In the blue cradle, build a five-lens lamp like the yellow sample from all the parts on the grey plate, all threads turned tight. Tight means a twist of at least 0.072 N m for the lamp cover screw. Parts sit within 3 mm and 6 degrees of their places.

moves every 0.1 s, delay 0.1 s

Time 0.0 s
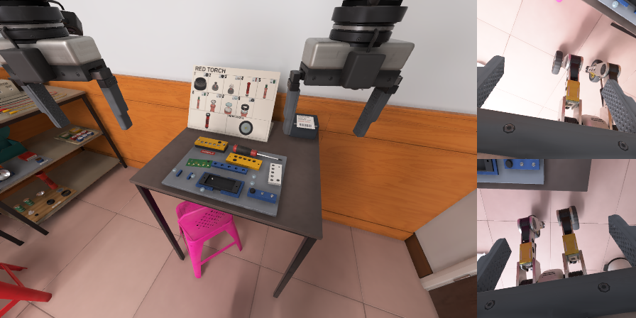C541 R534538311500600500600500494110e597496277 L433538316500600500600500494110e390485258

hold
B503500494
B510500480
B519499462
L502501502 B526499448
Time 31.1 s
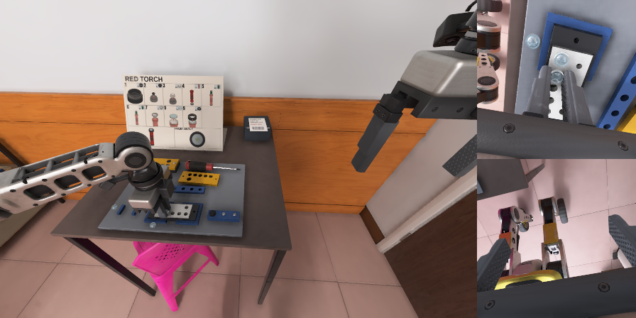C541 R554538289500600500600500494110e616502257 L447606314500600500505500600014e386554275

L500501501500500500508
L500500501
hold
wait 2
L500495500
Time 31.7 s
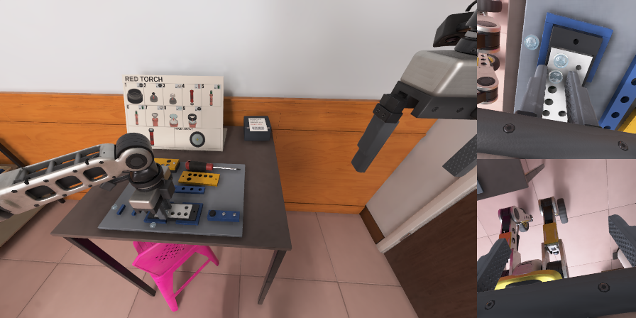C541 R554538289500600500600500494110e616502257 L447606314500600500505500600022e386554275

L499489500500500500503
L493486501
L486487502
L473492504
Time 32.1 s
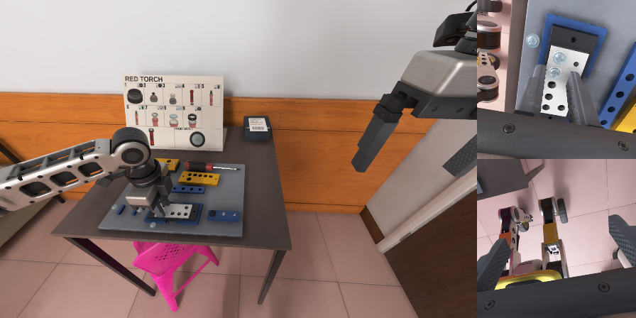C541 R554538289500600500600500494110e616502257 L446602314500600500505500600025e386553275

L461498506
L452501507
L448500508
L448500508500501500500
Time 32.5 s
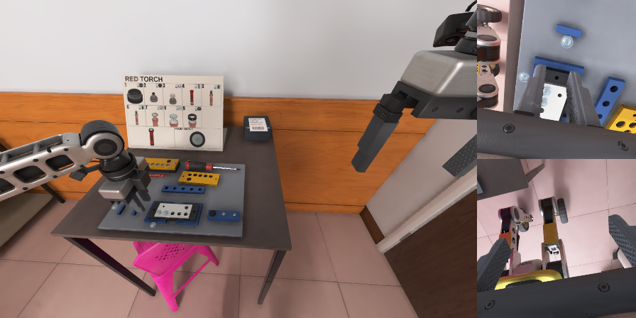C541 R554538289500600500600500494110e616502257 L430600317500600500505500600025e379547266

L452501507
L462505506
L474508504
L486511502
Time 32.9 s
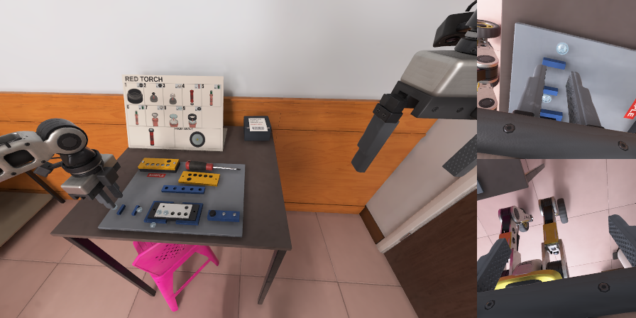C541 R554538289500600500600500494110e616502257 L409601320500600500506500600025e374542257

L495513501
L499509500
L501504500
hold
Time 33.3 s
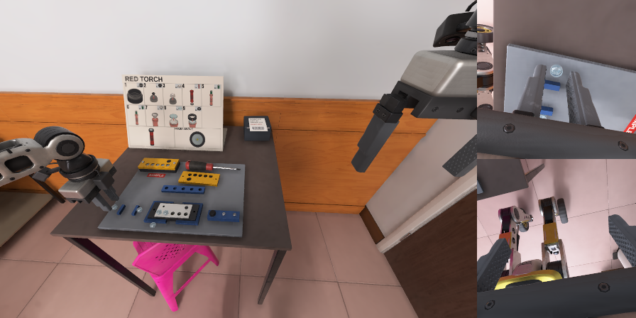C541 R554538289500600500600500494110e616502257 L405606320500600500506500600025e373543256

hold
hold
L500503500
L500505500
L499507499
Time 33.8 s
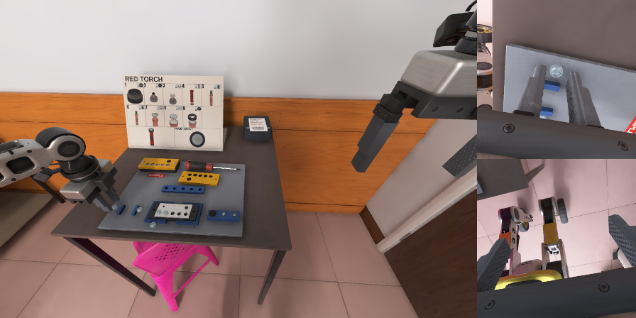C541 R554538289500600500600500494110e616502257 L406606320500600500506500600025e373543256

L499507500
L500504500
hold
L500500500
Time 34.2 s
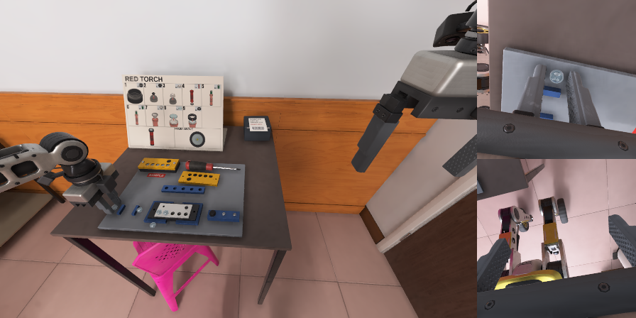C541 R554538289500600500600500494110e616502257 L406609320500600500506500600025e374544256

L499500500500500500484
hold
L500500500
hold
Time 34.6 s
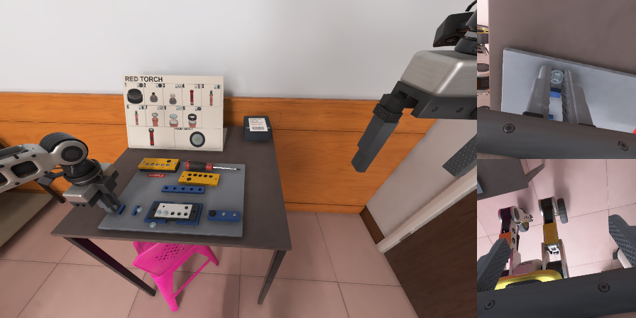C541 R554538289500600500600500494110e616502257 L405609320500600500506500600014e374544256

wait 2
L500495500
L500488500
L500480500
L501476500
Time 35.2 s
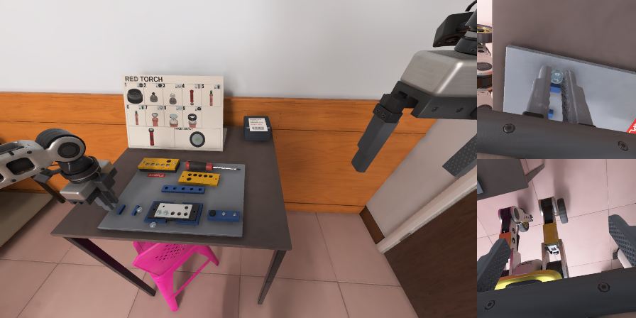C541 R554538289500600500600500494110e616502257 L405605320500600500506500600014e373543256

L507482499
L514490498
L527496496e504503510
L539499495e507506516
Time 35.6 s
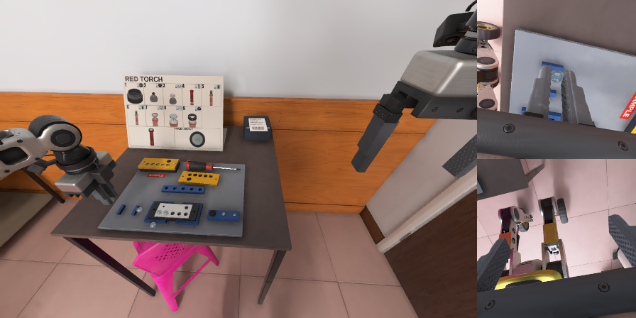C541 R554538289500600500600500494110e616502257 L410599320500600500506500600014e373542257

L548500493e511511521
L552500492e515515525
L553500492e518516528
L552500493e521516529
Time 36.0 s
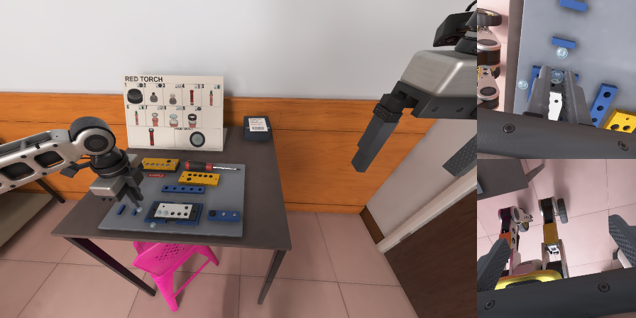C541 R554538289500600500600500494110e616502257 L431598316500600500506500600014e378546266

L545501494e522515526
L536504494e520512521
L523509496e513509512
L511512499500499500500e507507505
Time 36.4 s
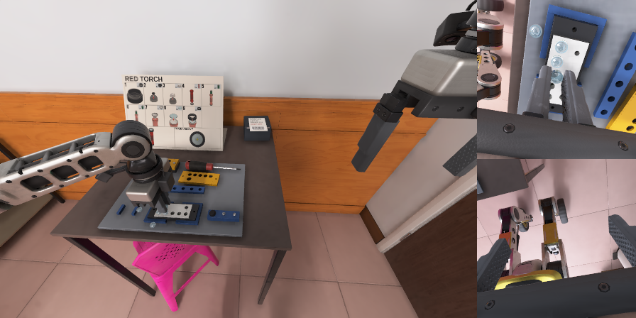C541 R554538289500600500600500494110e616502257 L448599314500600500506500600014e387552277

L504511499
L501507500
hold
hold
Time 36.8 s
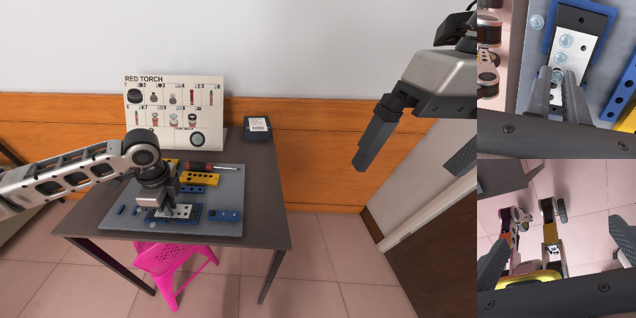C541 R554538289500600500600500494110e616502257 L452603314500600500505500600014e389555278

hold
L500501500
L500502500
L500504500
L500505500
L500505500
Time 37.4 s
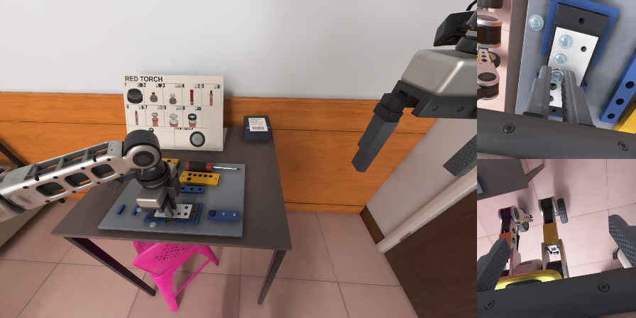C541 R554538289500600500600500494110e616502257 L452604314500600500505500600014e389555278

L500503500500500500510
L500501500500500500507
hold
hold
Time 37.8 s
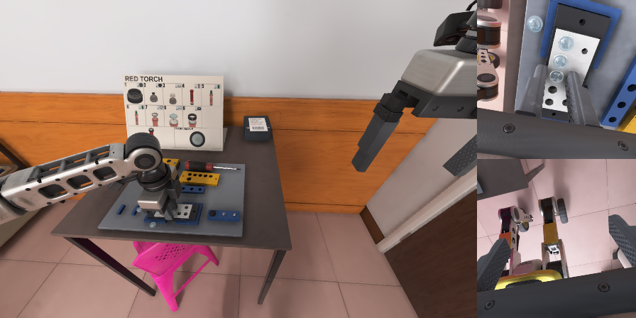C541 R554538289500600500600500494110e616502257 L452606314500600500505500600021e389556278

hold
hold
L500495500
L500490500500501500500
L498487499500507500500
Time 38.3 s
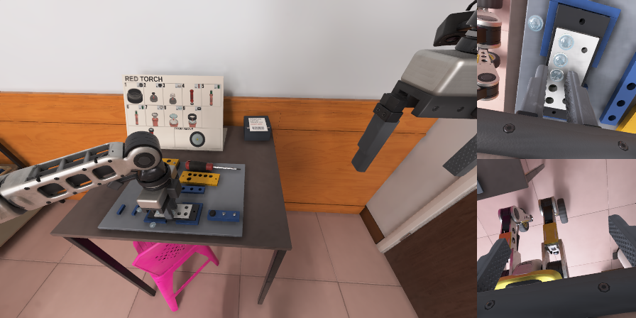C541 R554538289500600500600500494110e616502257 L452604314500600500505500600021e389555278

L496487498500515500500
L493491495500527500500
L490497493500539500500
L487500491500548500500
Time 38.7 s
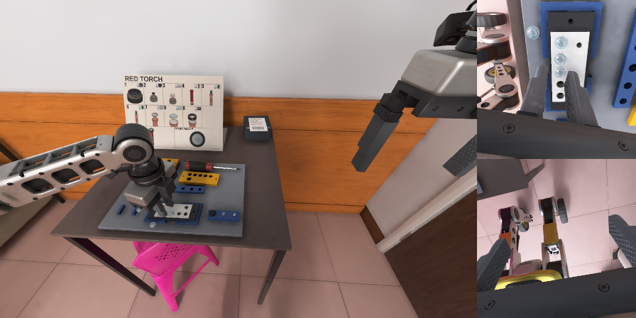C541 R554538289500600500600500494110e616502257 L449600312500600500536500593021e387553277

L486500490500553500500
L486500490499554500500
L487501490499553500500e488488487
L488503492500545500500
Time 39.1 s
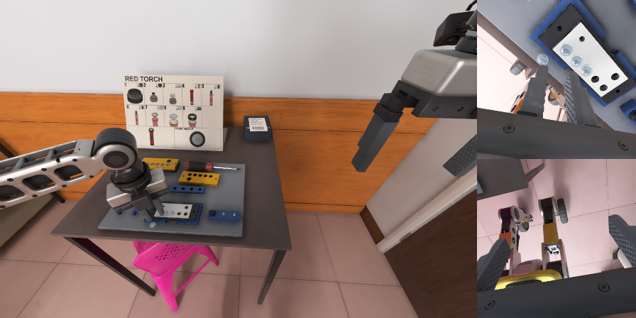C541 R554538289500600500600500494110e616502257 L443600308500600500592500540021e382549271

L491505494500535500500
L495511496500522500500
L497514498500510500500
L499510500
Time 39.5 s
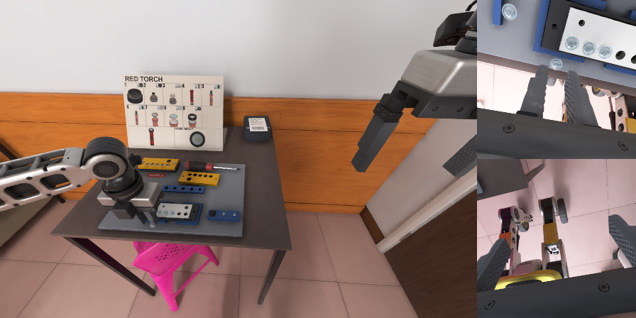C541 R554538289500600500600500494110e616502257 L440604305500600500600500495021e379546267

L500506500
L500503500500500500500
hold
hold
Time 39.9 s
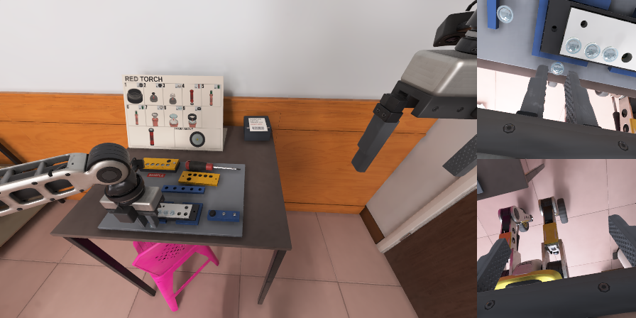C541 R554538289500600500600500494110e616502257 L440606305500600500600500494021e379547267

hold
L500502500
L500505500
L501507500
L501507500
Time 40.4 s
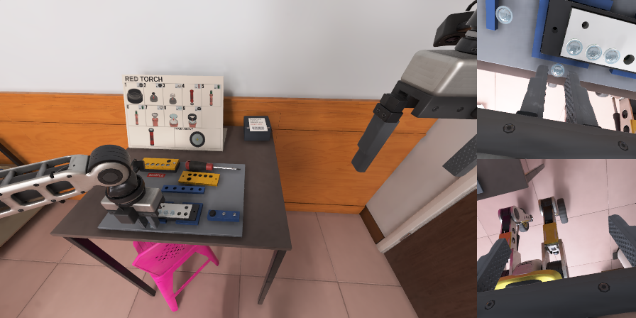C541 R554538289500600500600500494110e616502257 L440607305500600500600500494021e379548266

L500504500
hold
hold
L500500500500500500488
hold
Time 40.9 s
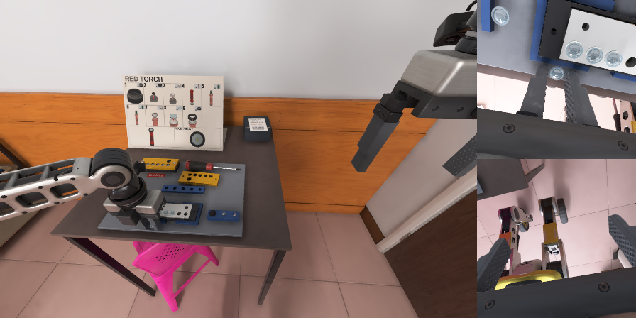C541 R554538289500600500600500494110e616502257 L440609305500600500600500494021e379548267

hold
hold
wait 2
L500495500
L500488500
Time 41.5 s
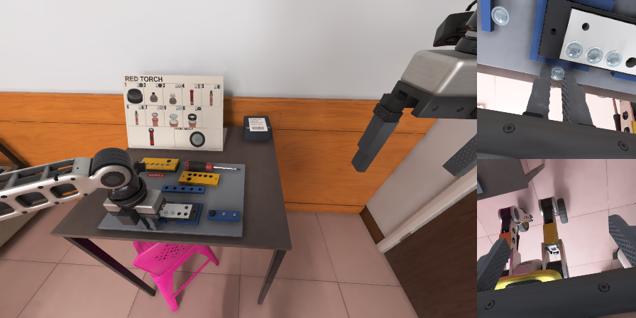C541 R554538289500600500600500494110e616502257 L440609305500600500600500494014e379548267

L499480500
L500476500500499500500
L503482501500494500500
L506490503500486500500
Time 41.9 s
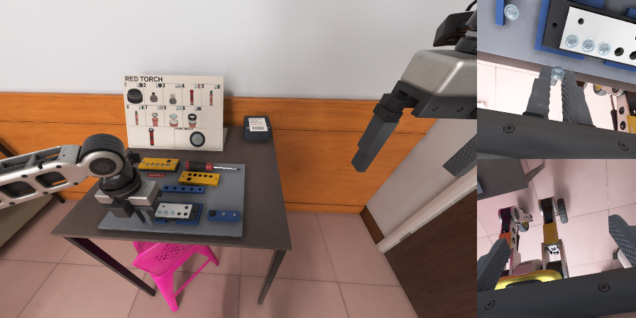C541 R554538289500600500600500494110e616502257 L440601305500600500600500495014e379546267

L511496505499472500500
L515499507499460500500
L519500509500452500500
L520500509501448500500e515508518
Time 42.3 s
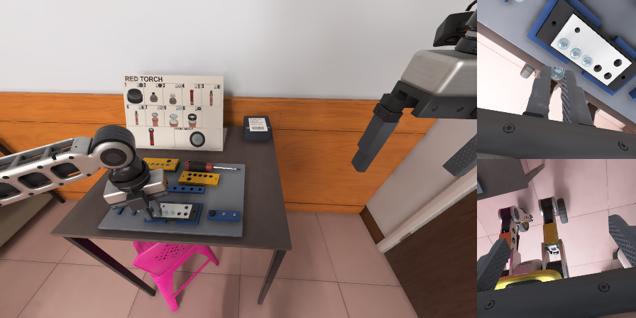C541 R554538289500600500600500494110e616502257 L445598308500600499590500543014e382548272

L521500509501446500500e516508518
L520501509500447500500e517509517
L517502508500455500500
L513504506500465500500
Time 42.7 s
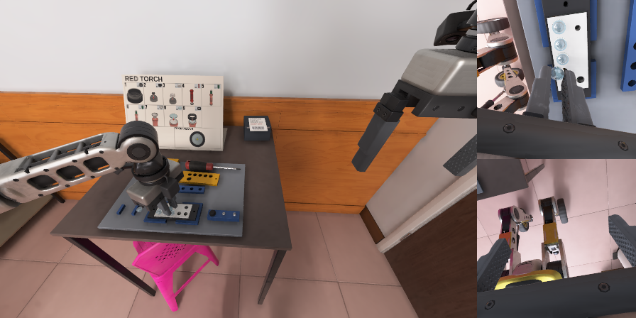C541 R554538289500600500600500494110e616502257 L454598312500600500533500594014e389552280

L508509504500479500500
L504512502500490500500
L501510500
L500506500
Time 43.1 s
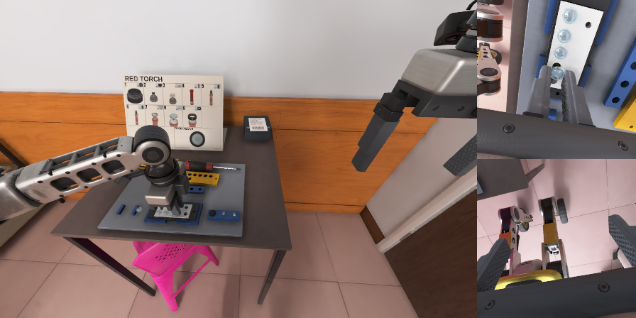C541 R554538289500600500600500494110e616502257 L457602313500600500506500600014e393556282

hold
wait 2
L500501500
L501502500
L501504500
